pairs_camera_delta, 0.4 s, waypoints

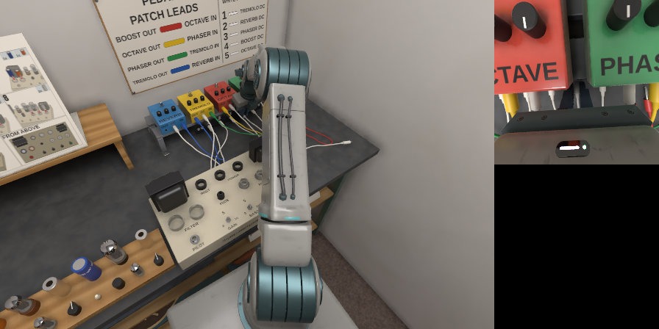R -15 -207 991, -17 43 89, 83 -42 36, 11. Base. Head -30 50. Camera 665, 0 -65 -76

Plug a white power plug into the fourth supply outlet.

position x=-1 y=-1 z=+1 rotation rx=+0.4 ry=-0.1 rz=+0.2 grip=+10 | base forward=+0 left=+0 turn_left=+0.0
